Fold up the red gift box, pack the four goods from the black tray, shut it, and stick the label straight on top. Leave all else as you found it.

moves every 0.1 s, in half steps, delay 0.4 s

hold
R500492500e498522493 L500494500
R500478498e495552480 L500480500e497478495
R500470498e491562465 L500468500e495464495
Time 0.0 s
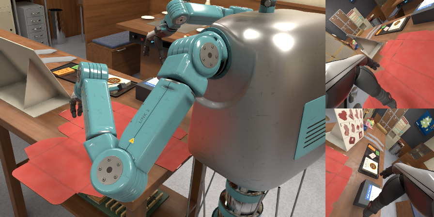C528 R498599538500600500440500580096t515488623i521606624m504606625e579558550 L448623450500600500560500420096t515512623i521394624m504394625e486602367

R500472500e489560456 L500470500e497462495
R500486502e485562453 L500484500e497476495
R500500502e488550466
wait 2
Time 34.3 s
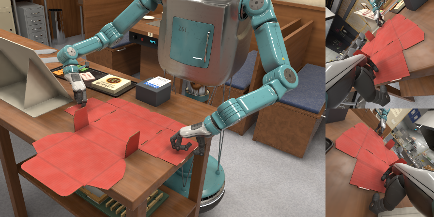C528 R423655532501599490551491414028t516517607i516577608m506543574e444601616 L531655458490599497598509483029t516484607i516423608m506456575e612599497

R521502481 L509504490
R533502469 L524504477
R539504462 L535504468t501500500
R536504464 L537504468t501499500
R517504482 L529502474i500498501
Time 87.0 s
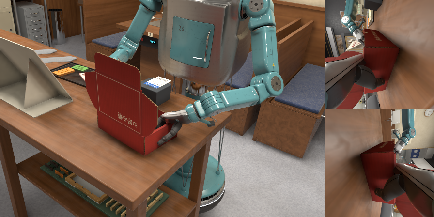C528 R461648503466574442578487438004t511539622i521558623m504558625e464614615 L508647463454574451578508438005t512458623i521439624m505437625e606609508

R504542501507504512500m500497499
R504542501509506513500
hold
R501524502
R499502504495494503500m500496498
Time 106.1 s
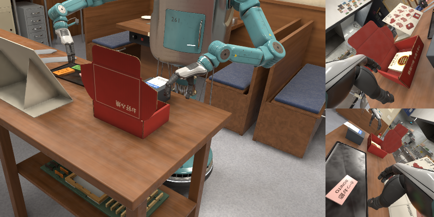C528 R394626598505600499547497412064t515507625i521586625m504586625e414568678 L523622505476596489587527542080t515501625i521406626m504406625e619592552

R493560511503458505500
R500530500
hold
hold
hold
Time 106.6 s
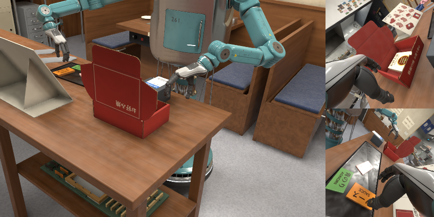C528 R382635613502600498576497435064t515507625i521586625m504586625e414575668 L523622505476596489587526542080t515501625i521406626m504406625e619592552

hold
R500504500
R502522499
R505540497
R505550497
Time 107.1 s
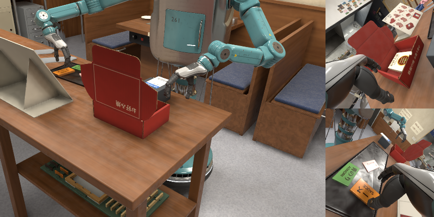C528 R382637613501600500579499438064t515507625i521586625m504586625e414575667 L522622505476596489587527542080t515501625i521406626m504406625e619592552

R500548498
R500542500
R500532500
R502518500
hold
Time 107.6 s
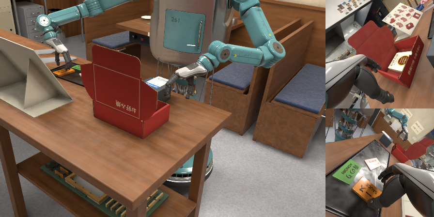C528 R383645612501600500579499438064t515507625i521586625m504586625e415580663 L523622505476596489587526542080t515501625i521406626m504406625e619592552

Rt500505500i500494500m500495500
Rt500511500i500488500m500489500
Ri500488500m500488500
Rt500511500i500490500m500488500
Rt500501500i500501500m500495500
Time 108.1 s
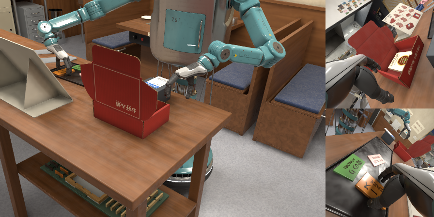C528 R383650612501600500579500438064t515506625i521586625m504586625e416582661 L523622505476596489587527542080t515501625i521406626m504406625e619592552

Rt500503500i500499500m500501500
Rt500508499i500497499m500500499
Rt500511499i500493499m500499499
hold
Rt501512499i500493499m500496499
Rm500495500
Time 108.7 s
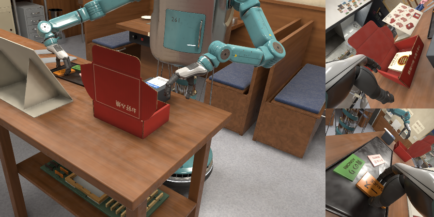C528 R383650612500600500579500438049t515511625i521576625m504575625e416582661 L523622505476596489587527542080t515501625i521406626m504406625e619592552

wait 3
R500480502
R500452502
R498420500
R503402497500502500500
R515404481498508500500e488446540
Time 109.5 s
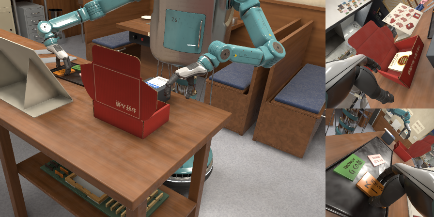C528 R383650612501600500579500438047t515512624i521575625m504575625e416582662 L523622505476596489587527542080t515501625i521406626m504406625e619592552

R534422463499516498500e491450537
R554454444500524498500
R568484427500530498500
R574498420498532500500
R574500420498534500500
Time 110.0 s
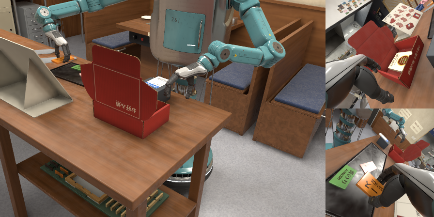C528 R384631611500600500577500436047t515512624i521575625m504575626e413572670 L523622505476596489587527542080t515501625i521406626m504406625e619592552

R574500420498534500500
R575498418498534500500
R575500418498534500500
R575500418498532500500
R575500418498532500500
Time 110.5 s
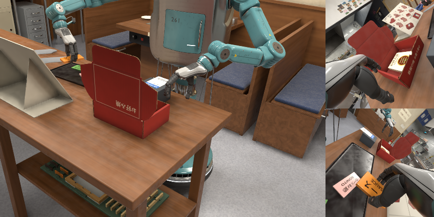C528 R401625593500600501558500419047t515512624i521575625m504575626e413569674 L523622505476596489587526542080t515501625i521406626m504406625e619592552

R575498416498534500500
R575498418498534500500
R575498418498534500500
R574498420500534500500
R574498420500532500500
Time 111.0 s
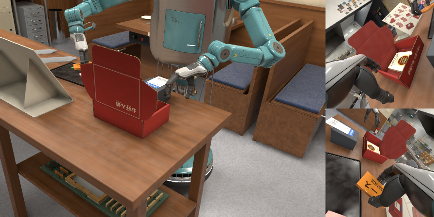C528 R421625572501600501532501405047t515512624i521575625m504575626e415578665 L523622505476596489587526542080t515501625i521406626m504406625e619592552

R574498420498532500500
R574498420498534500500
R574498420500534502500
R574498420500532502500
R574498420500532500500
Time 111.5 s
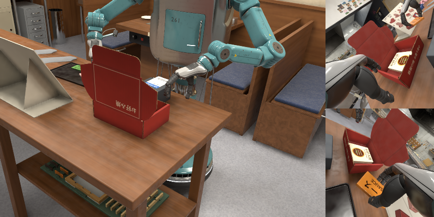C528 R443625549501600500499501400047t515512624i521575625m504575626e426595638 L523622505476596489587526542080t515501625i521406626m504406625e619592552

R574500422500532500500
R576500420500532502500
R574504422500532502500
R565522430500530500500
R554546442498524500500
